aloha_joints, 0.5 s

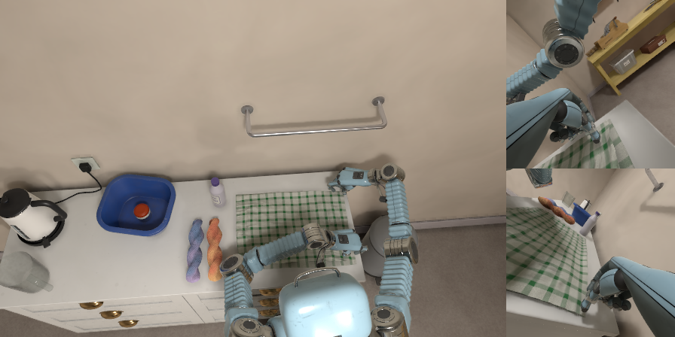R joints 57 39 -7 46 84 -85 -75, 645 -222 859, 0 2 -100, 33 94 2, 6, tips 17 67 126, 16 110 127, 6 69 81, -9 63 72, -20 61 63. L joints 55 17 -52 105 59 -63 -10, 381 -215 859, 0 -1 -100, -3 100 -1, 6, tips 17 -67 126, 16 -110 127, 7 -69 81, -9 -63 71, -20 -61 62. Torso joints 344. Camera -44 156 2232, 52 -2 -86, -7 -100 -2
[0.955, 0.288, -0.906, 1.829, 1.033, -1.106, -0.167, 0.05, 0.017, -0.067, 0.126, 0.016, -0.110, 0.127, 0.007, -0.069, 0.081, -0.009, -0.063, 0.071, -0.020, -0.061, 0.062, 0.995, 0.676, -0.129, 0.796, 1.466, -1.489, -1.307, 0.06, 0.017, 0.067, 0.126, 0.016, 0.110, 0.127, 0.006, 0.069, 0.081, -0.009, 0.063, 0.072, -0.020, 0.061, 0.063, 0.344]

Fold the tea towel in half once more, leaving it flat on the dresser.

[0.899, 0.305, -0.921, 1.829, 1.020, -1.046, -0.212, 0.05, 0.017, -0.067, 0.126, 0.016, -0.110, 0.128, 0.007, -0.069, 0.081, -0.009, -0.063, 0.071, -0.020, -0.061, 0.062, 0.969, 0.657, -0.114, 0.765, 1.484, -1.476, -1.375, 0.05, 0.016, 0.068, 0.126, 0.016, 0.110, 0.128, 0.007, 0.069, 0.081, -0.009, 0.063, 0.072, -0.020, 0.061, 0.063, 0.344]
